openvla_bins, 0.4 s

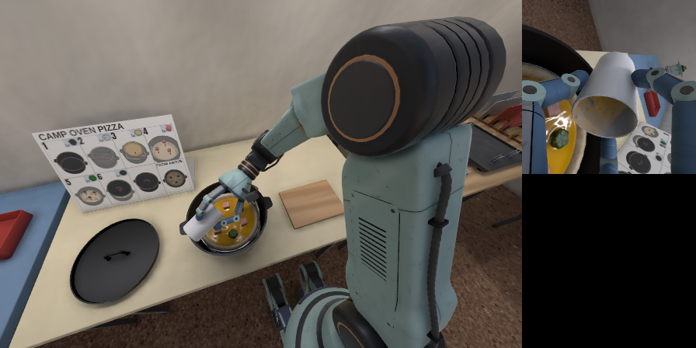R -139 115 460, -64 76 -13, -76 -65 -9, 51, tips 0 -32 146, 29 17 146, -30 17 146. Base. Camera 620, 0 -61 -79

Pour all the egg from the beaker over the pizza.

129 129 127 169 157 105 65 128 128 128 128 128 128 128 128 128 128 128 128
